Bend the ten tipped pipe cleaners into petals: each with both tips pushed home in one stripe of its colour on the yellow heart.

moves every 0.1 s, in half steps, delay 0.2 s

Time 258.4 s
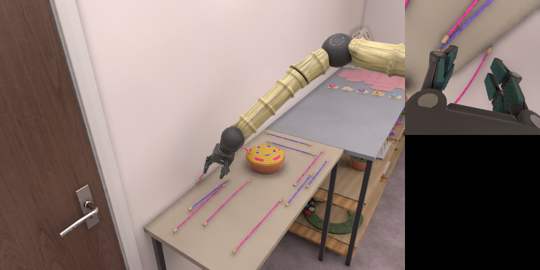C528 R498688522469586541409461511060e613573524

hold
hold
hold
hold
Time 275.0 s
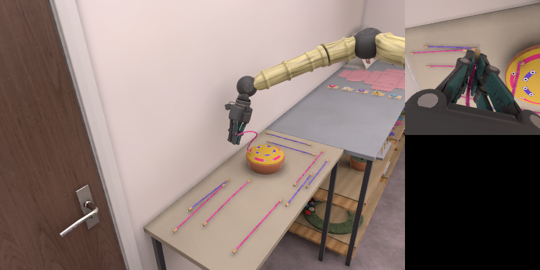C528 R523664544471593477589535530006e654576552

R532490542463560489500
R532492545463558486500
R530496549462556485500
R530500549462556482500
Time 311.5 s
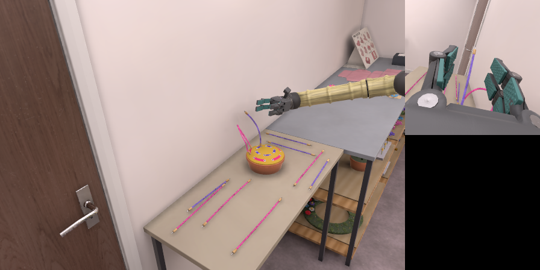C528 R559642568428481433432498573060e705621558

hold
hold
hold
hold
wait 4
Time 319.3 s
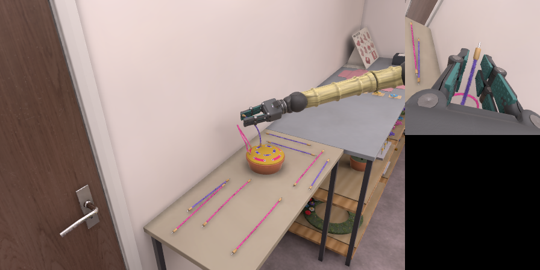C528 R535645550403518482476454585024e709611560

hold
hold
hold
hold
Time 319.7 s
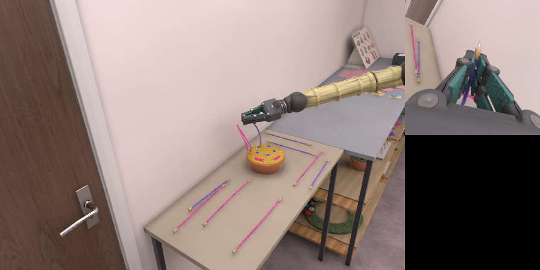C528 R535645550403518482476454585006e708611560

hold
R507504501516504498500
R514508505532508495500
R517510508542510494500
R520512508548510491500
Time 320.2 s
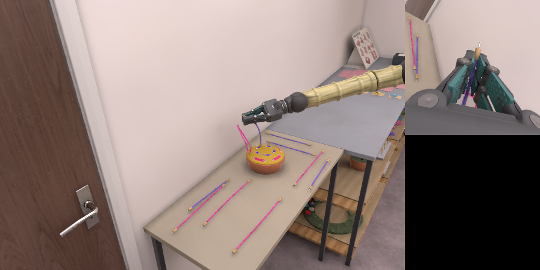C528 R537646551403521487477444580006e709607561

R521512510552510490500e496420510
R524512510555510487500e496426507
R524514507556508482500e482424504
R523512505556508480500
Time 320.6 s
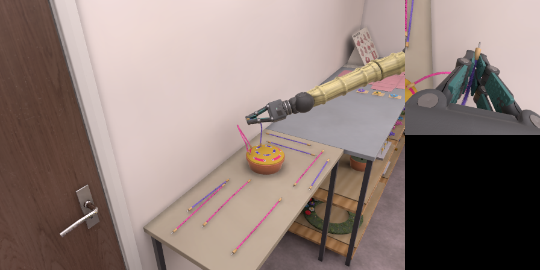C528 R542649553405530505477419554006e709592563

R520512505555508478500
R520514503556506474500
R521516501559504471500
R521520501559504465500
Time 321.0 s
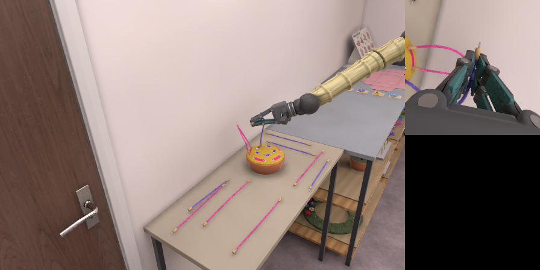C528 R547652554411539524465408517006e702574563

R518524501559504463500
R516524498558502458500e401414470
R511526497555502456500e389418462
R510526496552502453500e376418449
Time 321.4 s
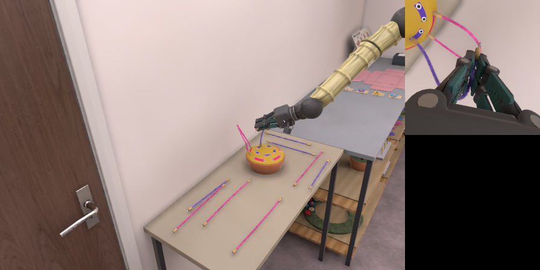C528 R552658555425547547437426475006e686556559

R510524493550500451500e371424438
R507522493548500449500e366430428
R503522494543500447500e366440419
R492528503535500453500e379464424
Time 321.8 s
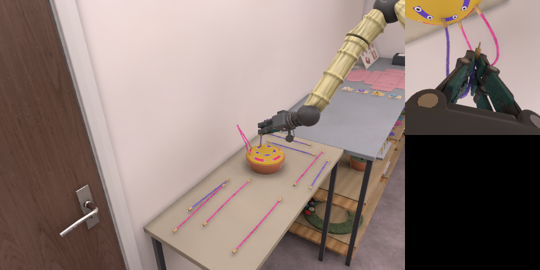C528 R555662555441551563419462455006e660540547

R482538516528500460500e395492436
R476548524517500472500
R473550530508500486500
R478540526503500494500
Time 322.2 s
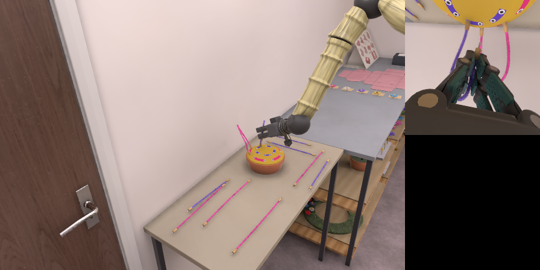C528 R552670559456552574413498450006e637537534

R485528516
R493514507
hold
hold
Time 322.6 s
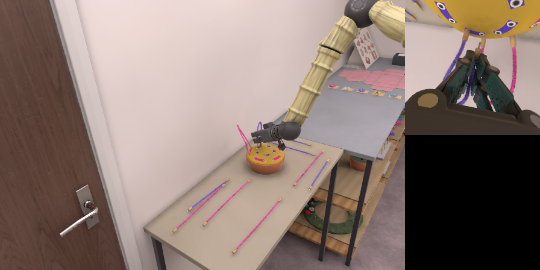C528 R549676563458552574413501450006e633543533

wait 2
R499504499
R500510500
R500510500
R500508500499498501500
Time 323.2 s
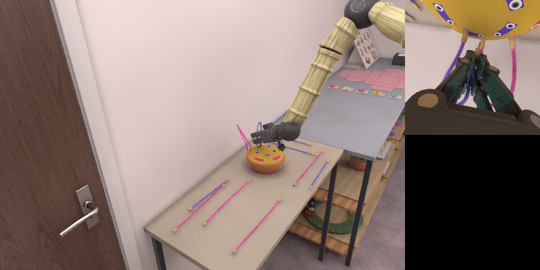C528 R549678563458552574413500450006e633544533

R501506499
R501506499
R500508500
R499510499
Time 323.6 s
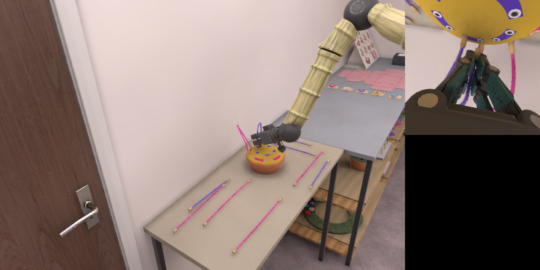C528 R549679563457552573414500449006e633545534

R499512499
R500512497
R500512497
hold
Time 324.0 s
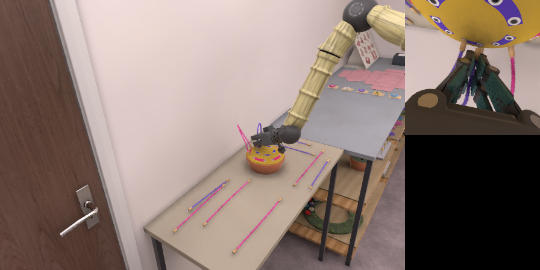C528 R549680564457552574414500449006e632546534

hold
R499516499
R499524499
R499530499
R500534500
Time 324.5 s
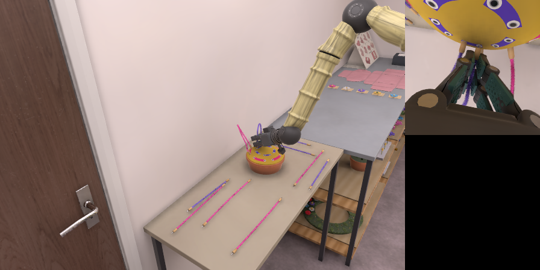C528 R549681564457551574414500450006e631547534

hold
hold
R500514497e504506504
R500502497497500497520e507498504
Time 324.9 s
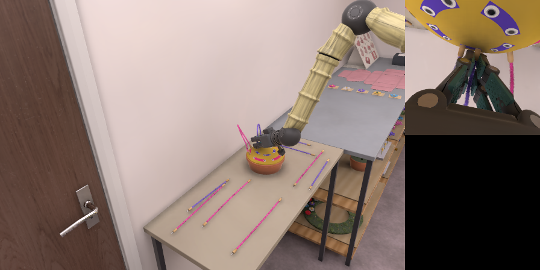C528 R549682564456551574414500450006e631548534

R500500497e506496503
Re501498501
hold
R504496499
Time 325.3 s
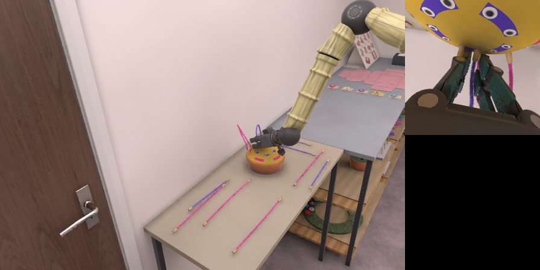C528 R548682563457552574414500449026e632548534

R511494486
R522488469
R533482449500500500497
R536480437
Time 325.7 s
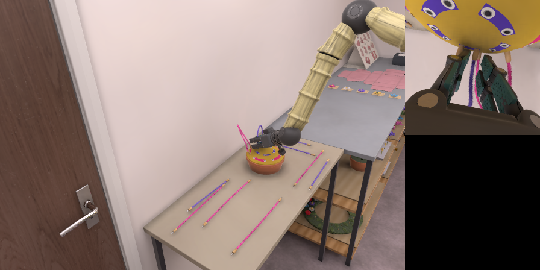C528 R550682561457553573414500449026e632546534

R529484447
R521490464
R511496483
hold
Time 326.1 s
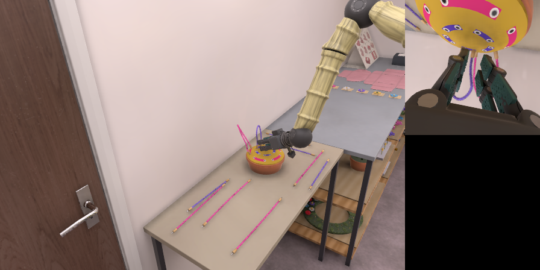C528 R557678549457553573414500449024e633541533

hold
hold
R507480484
R515458473499502501506e518466498
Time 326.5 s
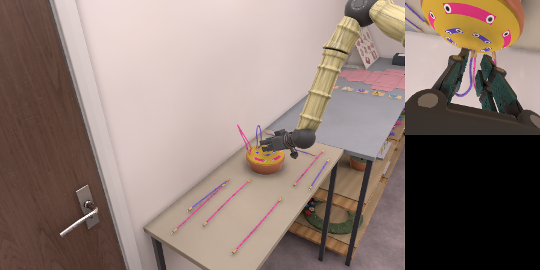C528 R558677548457553573414500450024e633541533

R522440471496504504500e535454504
R527436478489510509516
R528442494476518516500
R528454508466526523500
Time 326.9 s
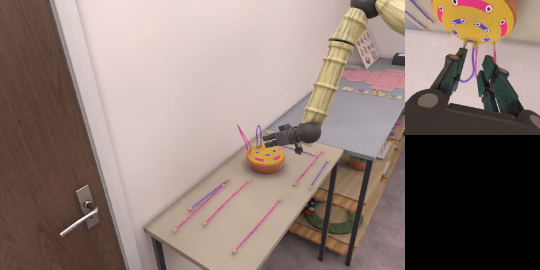C528 R562666543458554573412495453040e640532533

R533466518461534529500
R537474522456540530500
R536476524454544530500e614516552
R534476525455546529500e611520547
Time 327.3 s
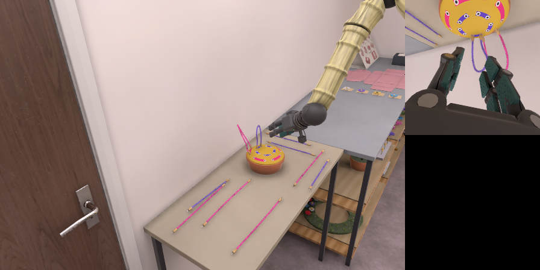C528 R570658545463566565408466482040e662529543

R536476524456548527500
R536476524458550526500
R534476522458552523500
R534476522461554520500
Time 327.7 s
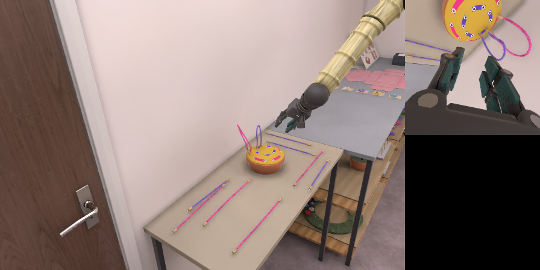C528 R578653551469579553420448530040e685533551

R537478522461556517500
R538484524462558516500e569526515
R541498526465560513500e561532515
R546518531466560512500
